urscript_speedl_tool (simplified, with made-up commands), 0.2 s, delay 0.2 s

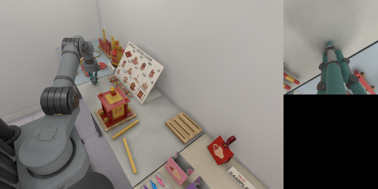R -334 739 879, -2 100 7, -75 3 -66, 17. Base. Camera 1505, 4 70 72, 100 -5 0

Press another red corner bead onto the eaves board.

speedl(in_tool([0.008, -0.003, -0.121, 0.02, 0.06, 0.00]), a=5)
rq_move(238)
set_base([0.000, 0.000, 0.00])
